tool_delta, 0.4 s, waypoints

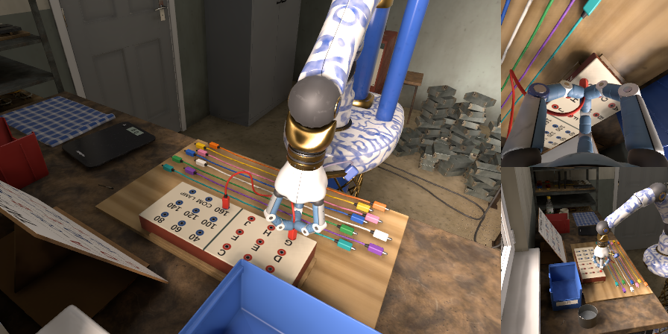R 96 439 432, -1 100 -1, -29 -1 -96, 2, tips 0 -9 132, 6 4 130, -8 7 133. Base. Camera 521, 2 58 82, 100 -3 0

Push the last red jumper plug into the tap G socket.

R500500507501500500498t500508496i493496495m510492493 B500500500
